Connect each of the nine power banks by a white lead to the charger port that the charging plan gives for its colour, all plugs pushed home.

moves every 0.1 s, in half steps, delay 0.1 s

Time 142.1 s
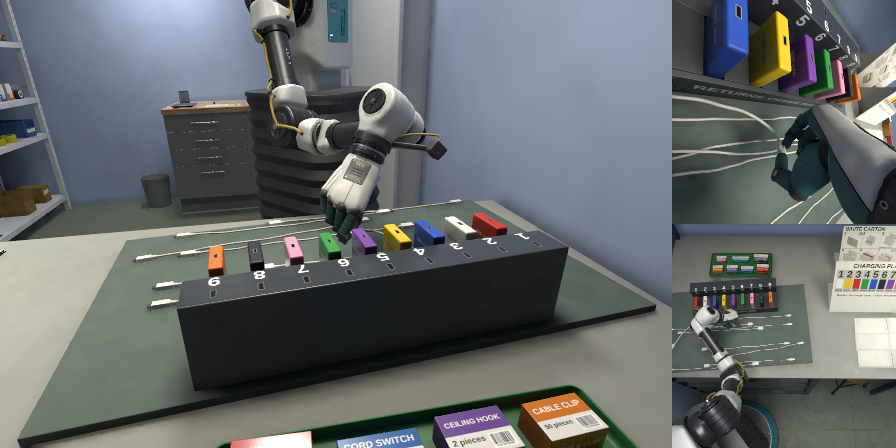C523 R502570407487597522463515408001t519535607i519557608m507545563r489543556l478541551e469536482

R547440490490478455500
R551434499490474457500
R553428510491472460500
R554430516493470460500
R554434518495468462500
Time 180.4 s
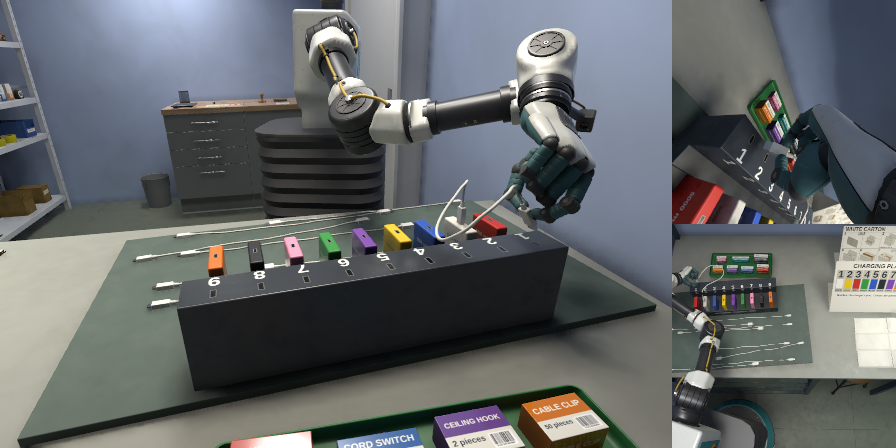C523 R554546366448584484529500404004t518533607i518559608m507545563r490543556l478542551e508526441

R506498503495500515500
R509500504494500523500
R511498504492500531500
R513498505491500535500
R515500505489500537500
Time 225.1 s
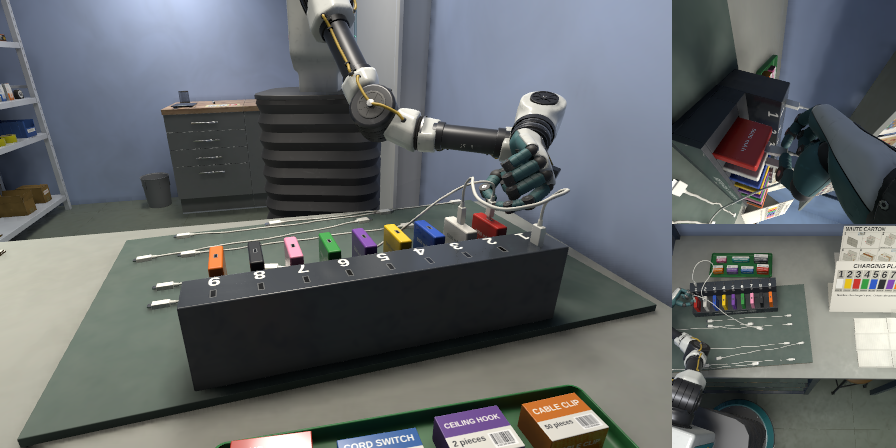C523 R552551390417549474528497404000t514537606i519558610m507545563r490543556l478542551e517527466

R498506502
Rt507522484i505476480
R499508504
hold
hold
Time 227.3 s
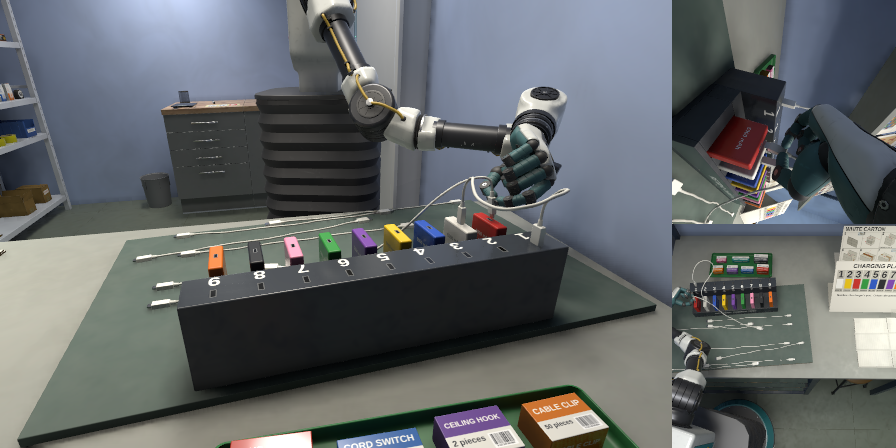C523 R552550390417549474528497404000t518536607i519558609m507545563r490543556l478542551e517526466

R497496504
hold
R498498502
R498502502
hold
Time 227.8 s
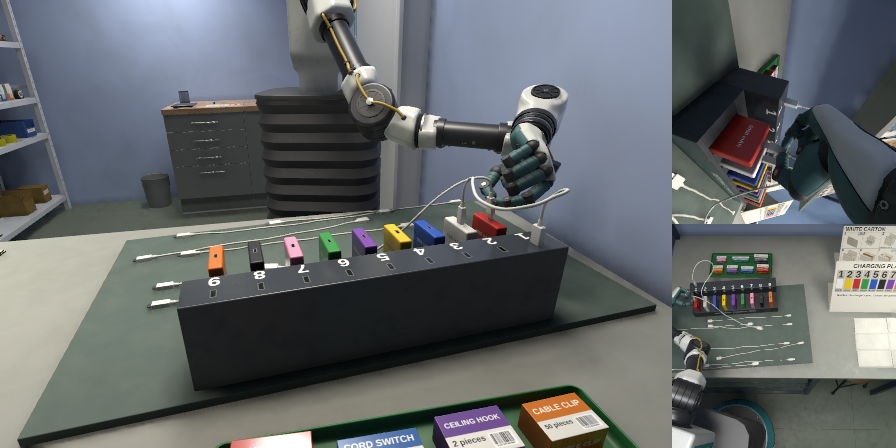C523 R552550390417550476528500404000t518536607i519558609m507545563r490543556l478542551e517526465

R499500504
R499500504
hold
hold
R500498502
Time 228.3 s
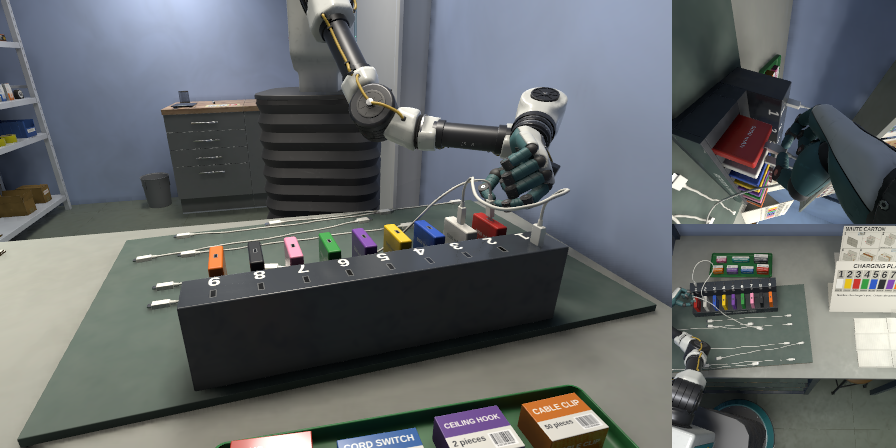C523 R552551390417550476528500404001t518536607i519558609m507545563r490543556l478542551e517526466

hold
R500500502
hold
R498502502
hold
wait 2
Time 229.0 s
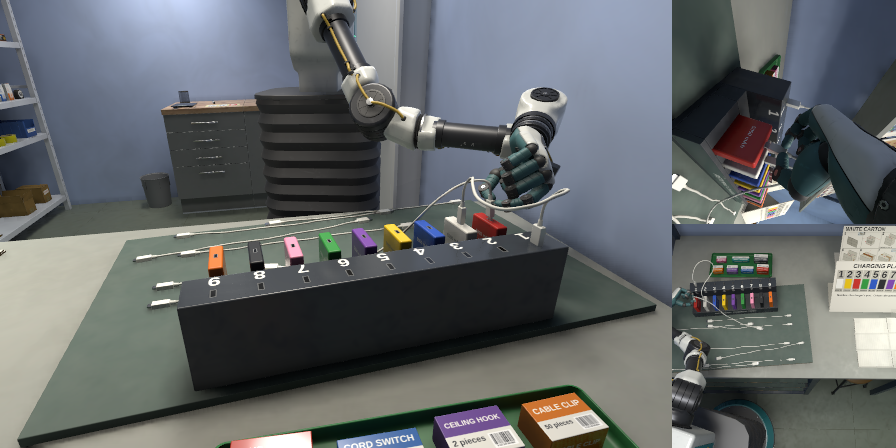C523 R552551390417550476528500404001t518536607i519558609m507545563r490543556l478542551e517526466

R500504502
hold
hold
hold
R498506502t505523485
hold
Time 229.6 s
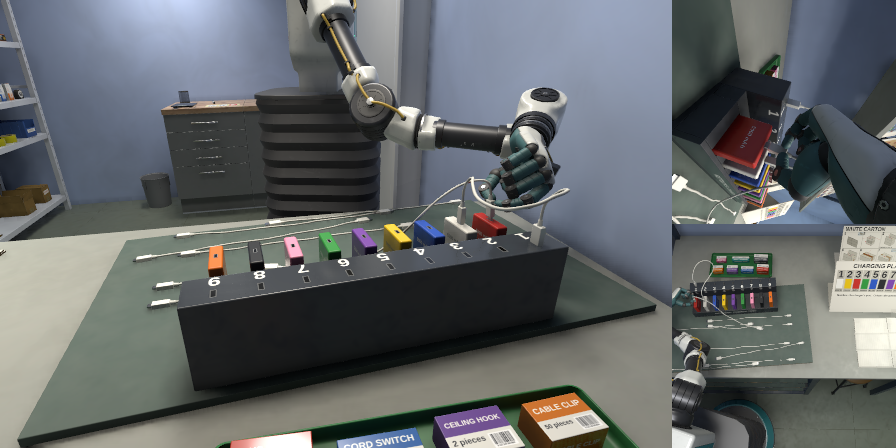C523 R552551390417550476528500404001t518536607i518558609m507545563r490543556l478542551e517526466

hold
hold
hold
hold
hold
hold
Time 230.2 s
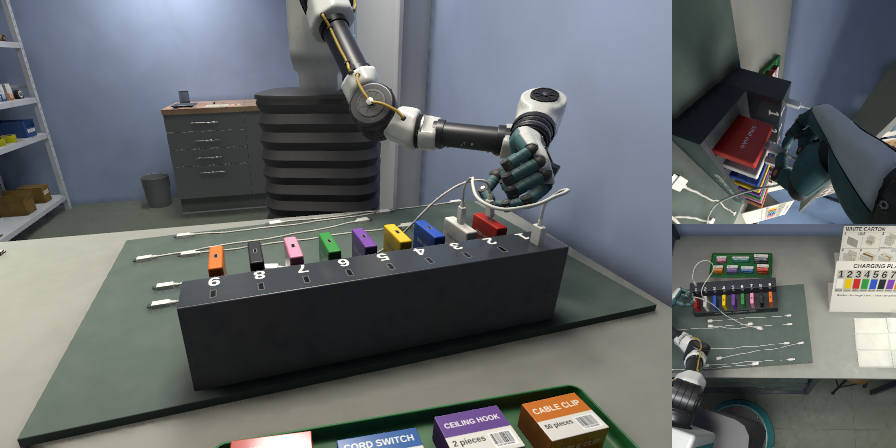C523 R552551390417550476528500404001t519535607i519557608m507545563r490543556l478542551e517526466

hold
hold
R500504502
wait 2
R500498502
hold
R498496502
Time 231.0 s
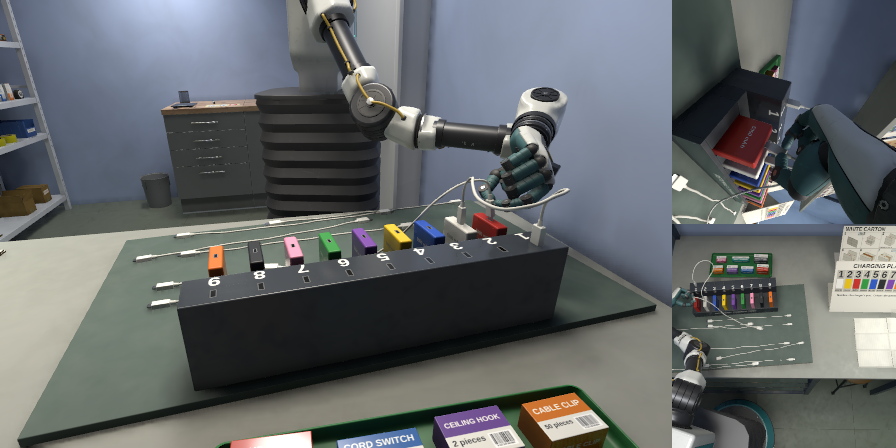C523 R552551390417550476528500404001t519535608i519557608m507545563r490543556l478542551e517526466

R497494504t503525483
R497486504
R499480504
R499482504
hold
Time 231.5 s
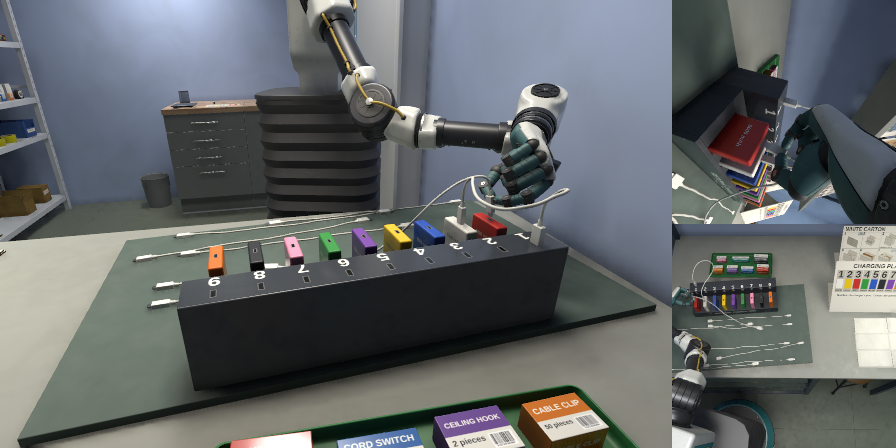C523 R552549390417550476528500404001t519534608i519556608m507545563r490543556l478542551e517526465

hold
hold
hold
R500502498511500504500
R503506496521500508500
R502504498517500505500
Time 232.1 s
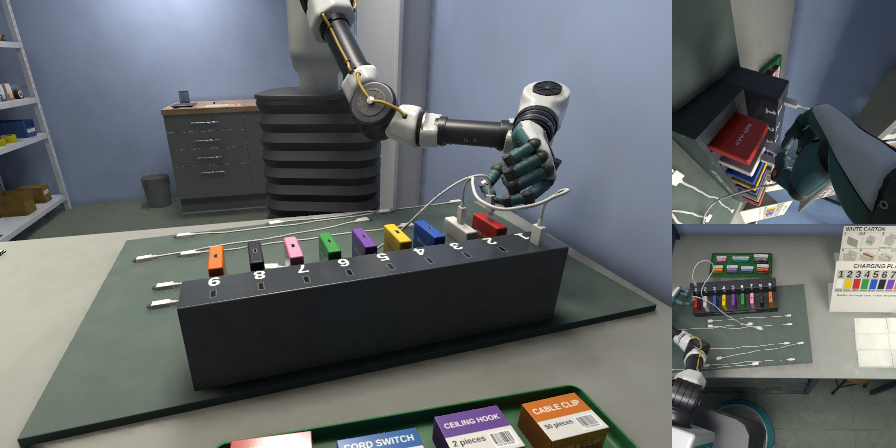C523 R552549390415549480527508404001t519534608i519556608m507545563r490543556l478542551e519525465

R502500500508500501500
hold
Ri505479482
R497496504
R497496504500500500500
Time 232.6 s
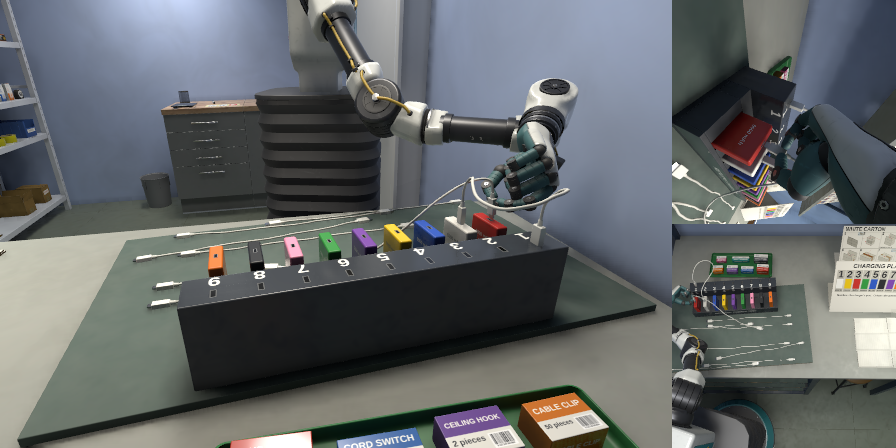C523 R553550390415549481527511404001t519534608i519556608m507545563r490543556l478542551e520524464

R497496504502502500500
hold
R498494502502500500500
hold
R497496504
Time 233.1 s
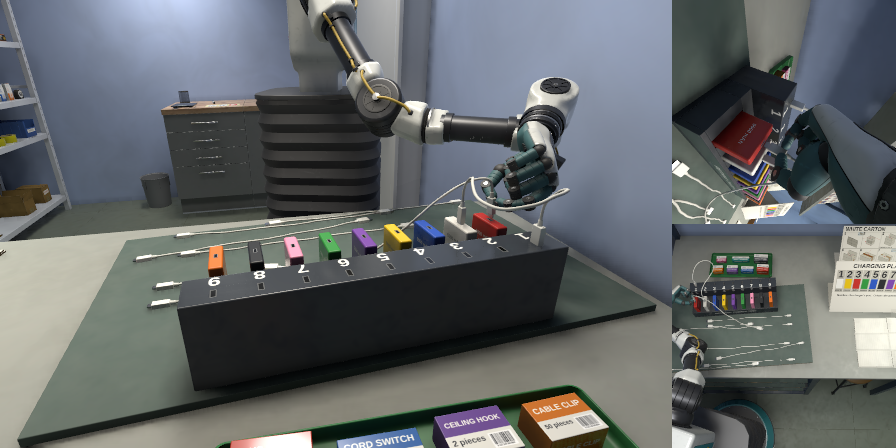C523 R552550390415549482527513405001t519534608i519556608m507545563r490543556l478542551e520524464

hold
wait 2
R500496502502500500500
hold
R500498502t502525482i505479484
R500500502
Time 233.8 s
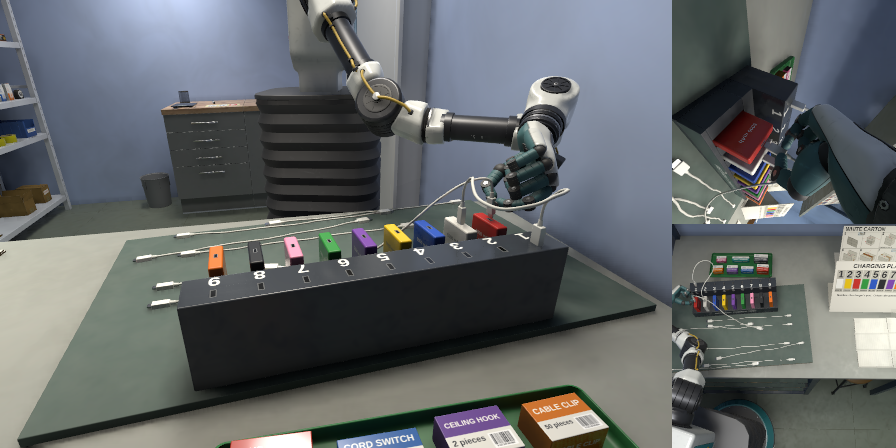C523 R552550390414549483527514405001t519534608i519556608m507545563r490543556l478542551e520523464

R500500502
R500500502
hold
R499500504
Rt502527478i502487494
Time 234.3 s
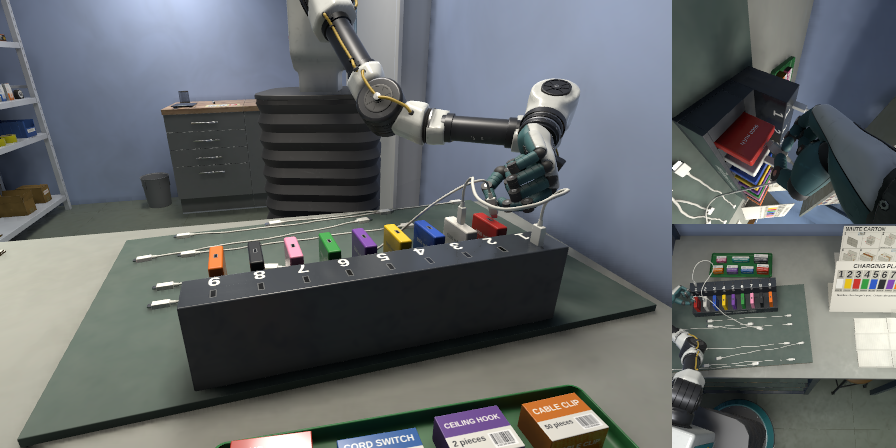C523 R553551390414549483527514405000t519540607i522542595m507545563r490543556l478542551e521524465

Rt503525481i500492503
R498496502t504526481
Rt504526480i501491501
Rt505526479
Rt504524481i501494500
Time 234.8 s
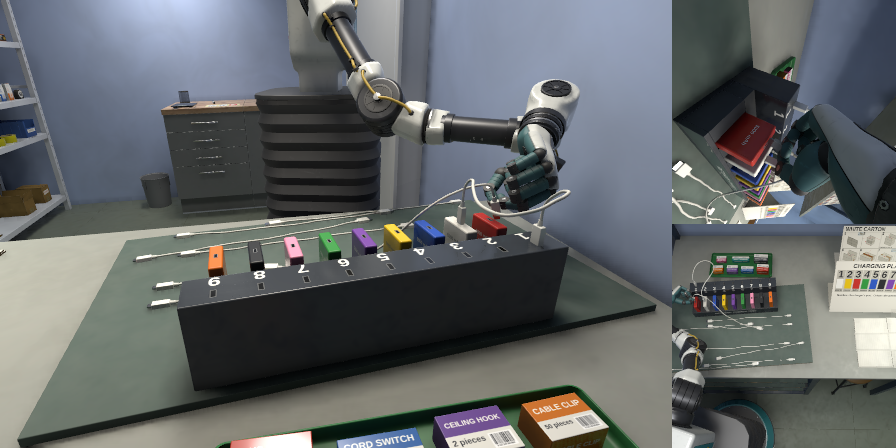C523 R553551390414549483527514405000t517542610i522539597m507545563r490543556l478542551e521524465

Rt504522483i501496502m500500501r500499501
R498498502t503519486i500498504m500500502l501500501
Rt503516488i499501505m500500503r500499502l501499502
Rt503513491i499503506m500500503r500499502
R499498504t502501496i497512510m500499505r500499504l500499504
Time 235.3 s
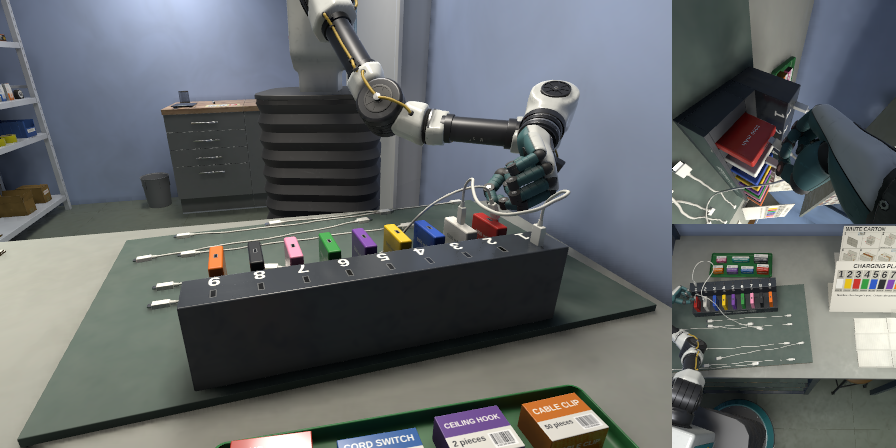C523 R553551390414549483527514405000t516542610i522540598m507544565r490542558l479541553e521524465

Rm500499506r500499505l500499504
Rm500499506r500499505l500499505
Rm499500504r500499504
Rm499500503
Rr500500502l501500501
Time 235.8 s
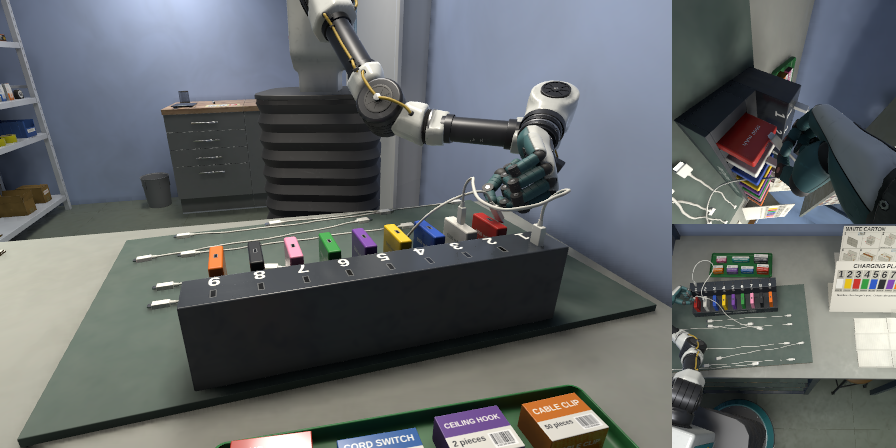C523 R553552390414549483527514405000t516539610i522542599m506543573r490540565l479539559e521524465

hold
hold
hold
hold
hold
hold
hold
hold
hold
hold
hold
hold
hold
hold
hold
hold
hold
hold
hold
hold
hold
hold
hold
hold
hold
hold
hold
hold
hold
Rt501504496
hold
hold
hold
hold
hold
hold
hold
hold
Ri498508508
hold
hold
Ri498509509
hold
hold
hold
Ri498508509
Rm500500501
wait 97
R504492503
R509486504
R513480507499504494500
R515478507499506486500i499508507
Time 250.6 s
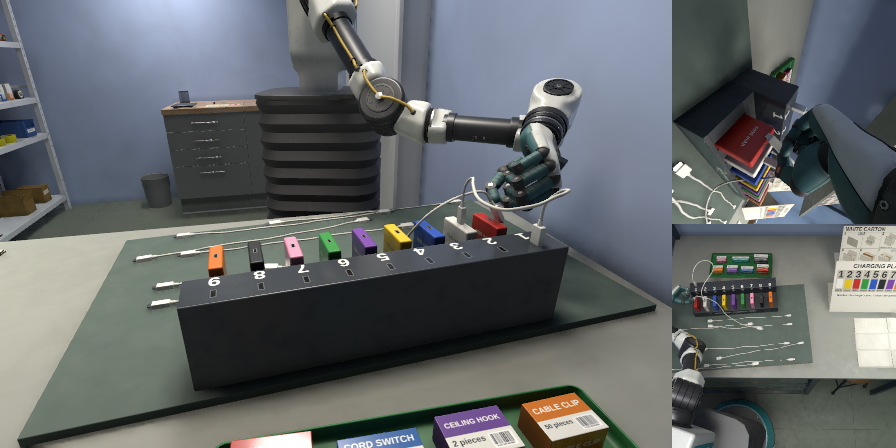C523 R554550390415550484526513404000t516539610i521542599m506543574r490540566l479539559e523523465

R517476505497508481500t501500497i498512508
R517478507498510479500t501494497i497518509
R511482506498510479500t501490497i497521509
R504490503498510479500t501491498i498517506
R498494502i498508501
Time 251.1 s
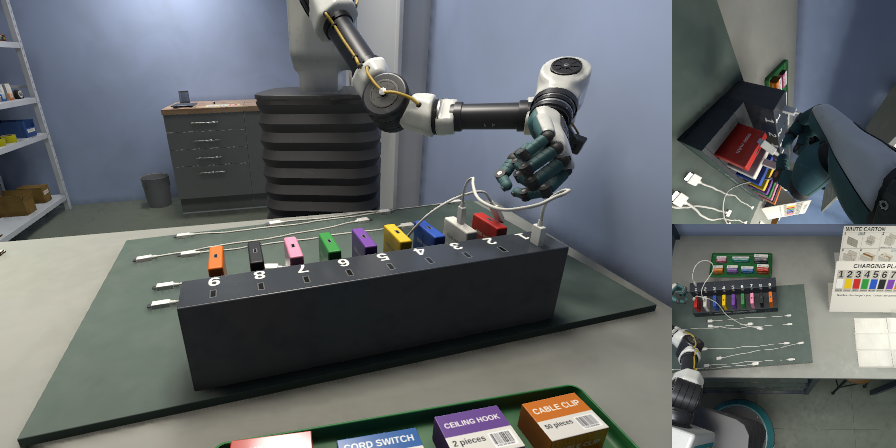C523 R558547391424564489521507402007t517531607i519562608m506543575r490540566l479539559e523521463

Rt501497499
Rt500499499i499501500
Rt500500499
hold
R498498502497498495500
R494498501494496489500
R490500500493492484500
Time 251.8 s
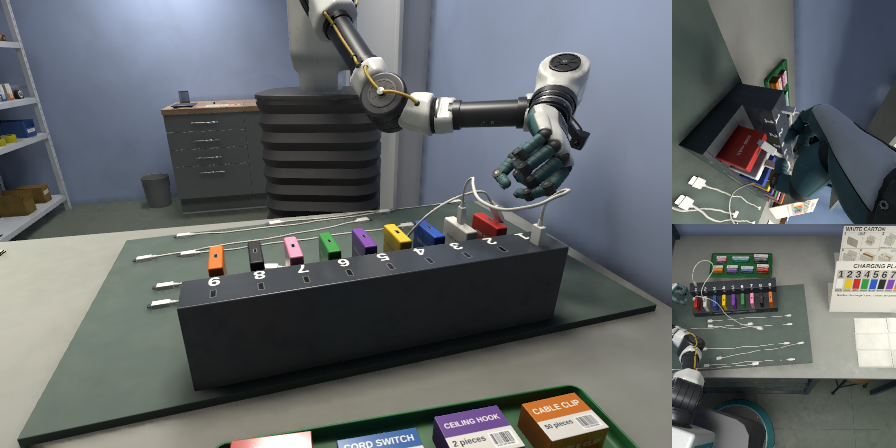C523 R558547391426566488521505402011t517528606i517565608m506543574r490540566l479539559e520522462

R488500500490488480500
R488500500486486475500
R486502501487484471500
R486504501487484469500
R486506499487484471500
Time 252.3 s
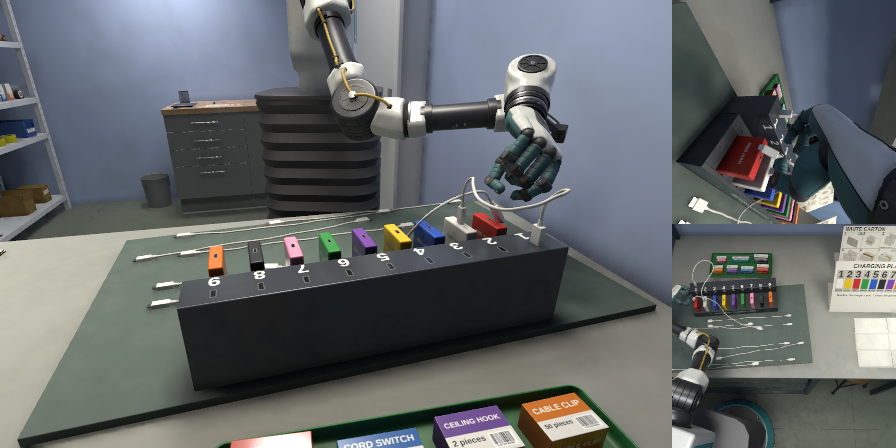C523 R556549390443578473531490406011t517528606i517565608m506543574r490540566l479539559e500523456

R488510498490488478500
R489514496
R491514496
R493512495500500500500
R494510497
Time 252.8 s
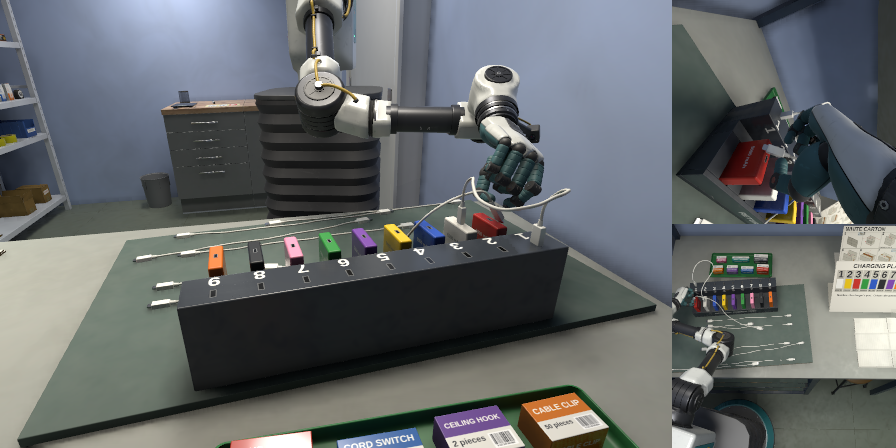C523 R554552388455582465536481409011t517528606i517565608m506543575r490540566l479539559e489520453

R494506497
R496504499
hold
hold
hold
